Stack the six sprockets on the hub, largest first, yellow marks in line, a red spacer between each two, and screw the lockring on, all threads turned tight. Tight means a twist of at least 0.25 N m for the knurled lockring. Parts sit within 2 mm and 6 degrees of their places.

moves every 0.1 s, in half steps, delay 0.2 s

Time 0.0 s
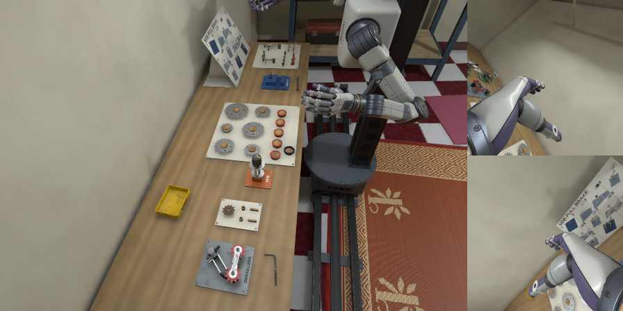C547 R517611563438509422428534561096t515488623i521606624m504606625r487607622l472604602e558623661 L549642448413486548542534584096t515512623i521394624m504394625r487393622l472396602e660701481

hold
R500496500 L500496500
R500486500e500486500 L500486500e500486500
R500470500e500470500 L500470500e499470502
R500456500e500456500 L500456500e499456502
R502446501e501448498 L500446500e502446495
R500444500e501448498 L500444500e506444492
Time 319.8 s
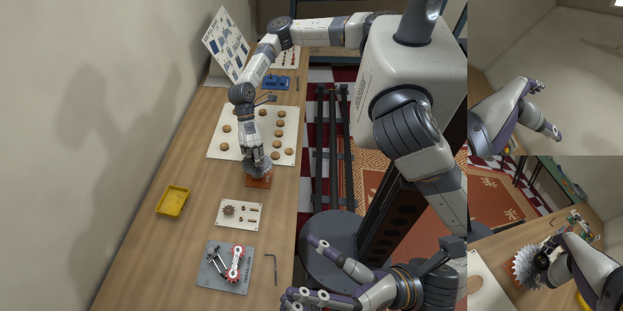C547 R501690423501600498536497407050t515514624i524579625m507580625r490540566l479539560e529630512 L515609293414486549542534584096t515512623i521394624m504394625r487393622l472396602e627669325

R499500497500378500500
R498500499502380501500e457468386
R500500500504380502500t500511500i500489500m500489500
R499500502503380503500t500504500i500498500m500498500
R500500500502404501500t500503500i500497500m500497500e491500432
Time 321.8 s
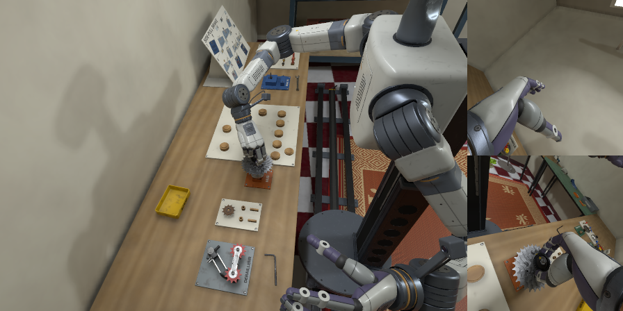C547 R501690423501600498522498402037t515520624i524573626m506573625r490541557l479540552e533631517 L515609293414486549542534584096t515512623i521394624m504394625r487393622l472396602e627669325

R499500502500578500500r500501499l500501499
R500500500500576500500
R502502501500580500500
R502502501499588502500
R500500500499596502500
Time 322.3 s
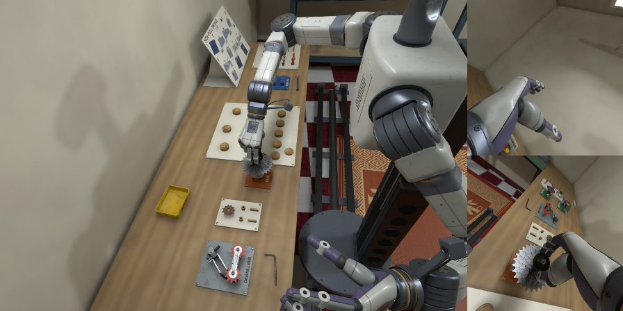C547 R501690423499600499454498411037t515520624i524573626m506572625r490542556l478542551e537629523 L515610293414486549542534584096t515512623i521394624m504394625r487393622l472396602e627669325

R498500499500606500500
R498500499500616500500e479570425
R498500499500622500500
R498500499502612501500
R500500500502574501500
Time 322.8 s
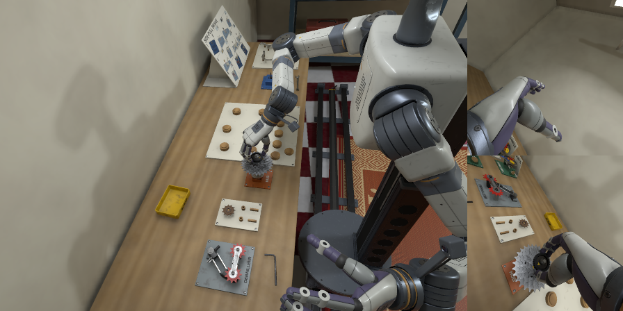C547 R501690423498600499402498481037t515520624i524572626m506572625r490542556l478542551e535647509 L515609293414486549542534584096t515512623i521394624m504394625r487393622l472396602e627669325

hold
R500500500502506501500
Re493492497
hold
hold
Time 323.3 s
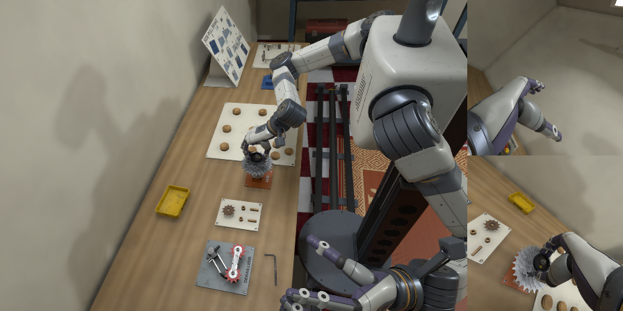C547 R501690423497600500403497524037t515519624i524572626m506572625r490542556l478542551e533652499 L515610293414486549542534584096t515512623i521394624m504394625r487393622l472396602e627669325

hold
Rt502507499i499496499m500497499
Rt501500500i500499500m500499500
Rt500498500i500502500m500502500
R500500500500490500500t500496500i500504500m500504500
R500502500500452500500t500495500i500508500m500507500r500499502l500499501
R499502502501410498500i500506500r500497503l501497503
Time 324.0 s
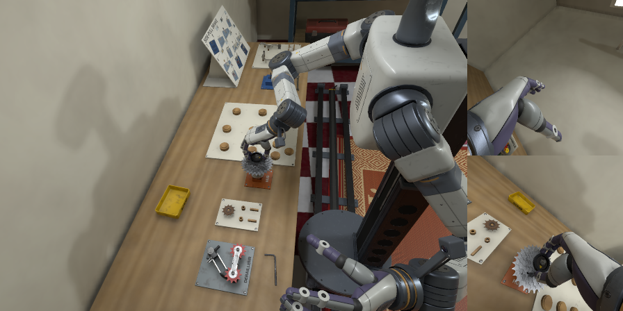C547 R501690423497600501403497523041t515517625i524573626m506573625r490542556l478542551e533651500 L515610293414486549542534584096t515512623i521394624m504394625r487393622l472396602e627669325

R500500504500386500500t500498500r500499506l500499504e526434604
R501498503498382499500r500500504l500499503
R502498501498388499500r500500503l500501504
R501500498498396499500t500501500i500499500r500500502l501499504e500414544
R500498500498406499500r500500502l501499504
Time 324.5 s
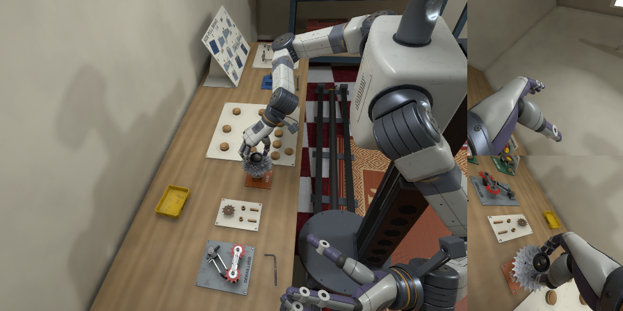C547 R501690423498600500416498446052t515513625i524580626m506579625r490540562l478540555e538637520 L515609294414486549542534584096t515512623i521394624m504394625r487393622l472396602e627669325

R497498501498420499500t500501500r500500502
R497498501498428499500r500500502
R497498501498430499500r500500502
R498498499498426499500e488516479
R499500497498422499500e493554473
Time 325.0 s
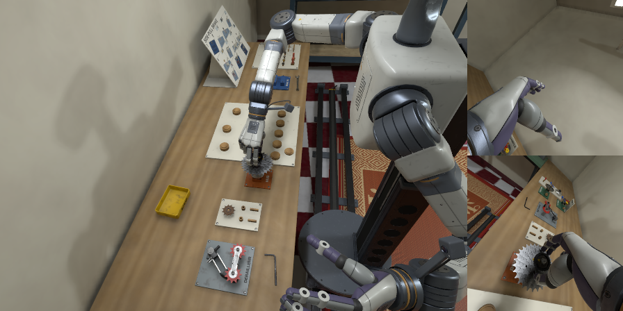C547 R501690423499600499474499403051t515514625i524579626m506579625r490540565l479539560e534621521 L515610293414486549542534584096t515512623i521394624m504394625r487393622l472396602e627669325

R501500498498416499500
R500500500500402500500
R500500500500388500500
R499500497500380500500
R499500497500380500500e452488393
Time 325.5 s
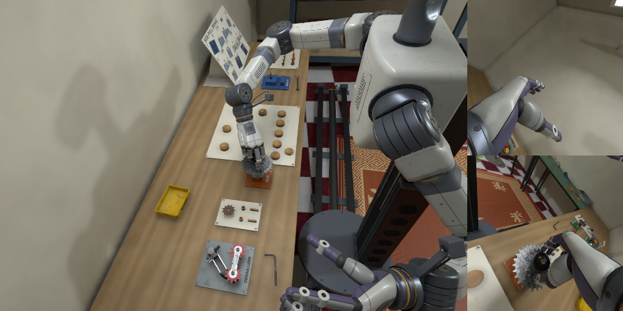C547 R501690423501600498547498412050t515514625i524579626m506579625r490540566l479539560e528631509 L515609293414486549542534584096t515512623i521394624m504394625r487393622l472396602e627669325

R499500497500380500500e455472390
R500500500502380501500t500507500i500492500m500493500
R500500500502378501500t500502500i500498500m500499500e475474399
R500500500502390501500t500507499i499496499m500497499r500500499l500500499
R497500501502430501500t501512498i499495499m500495499r500500497l501500497
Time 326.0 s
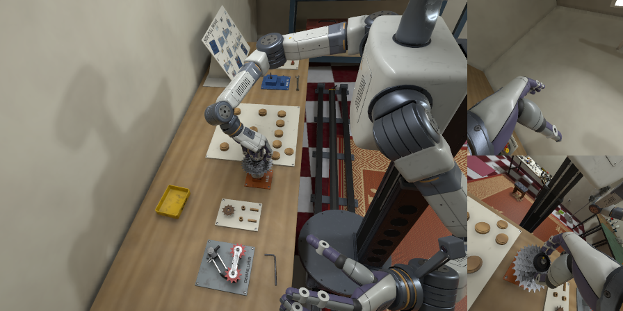C547 R501690423503600499600497496043t515517625i524575626m506576625r490540566l479539560e518627483 L515610293414486549542534584096t515512623i521394624m504394625r487393622l472396602e627669325

Rt501514498i499493499m500493499
Rt500512498r500500497l501500497
R501502503501512503500t500512498i500492499m500494499r500500497l501500497
R501502503501552503500r500500497e502500534
R499502502502592501500r500500497l500500498
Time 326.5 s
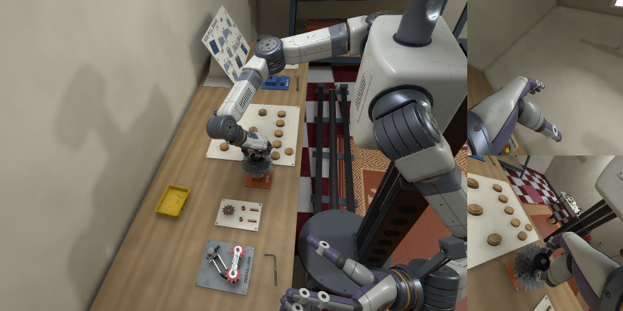C547 R501690423503600500593497535038t515521624i523573625m506573625r490540562l479539556e517625477 L515610293414486549542534584096t515512623i521394624m504394625r487393622l472396602e627669325

R499502502500614500500i499494499r500501497l500500498
R499502502498620499500e529520605
R499500502498622499500t503513498r500501498l500501498
R499500502500624500500
R499502502499620502500e548496607
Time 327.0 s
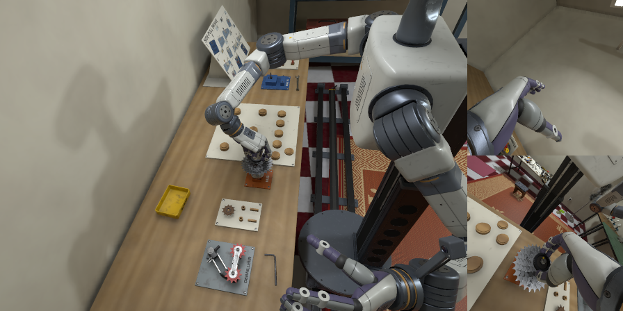C547 R501690423502600499589498455037t513521624i524573625m506573625r491541558l479539553e523628498 L515610293414486549542534584096t515512623i521394624m504394625r487393622l472396602e627669325

R499500502499616502500t504513498r499501499l500501499
R500500500497604501500e536472571
R500502500497588501500e523456550
R499502502499578502500i498493499r500502499l500501500
R500500500500572500500t503511498m500495499
